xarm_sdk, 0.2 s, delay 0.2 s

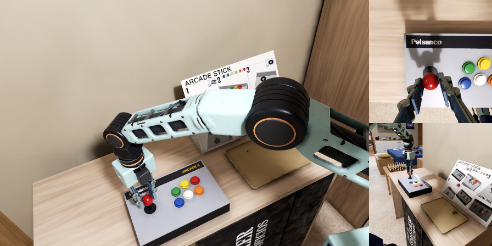R 354 565 120, 0 0 -100, 50 -86 0, 33. Base. Camera -114 461 817, 74 -6 -67, -17 -98 -10
arm.set_servo_cartesian([354.2, 565.1, 120.5, 179.9, 0.4, 30.3])
arm.set_gripper_position(201)
base.move(0.0, 0.0, 0.0)

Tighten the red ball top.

arm.set_servo_cartesian([354.9, 565.9, 116.4, 179.4, 0.0, -17.9])
arm.set_gripper_position(154)
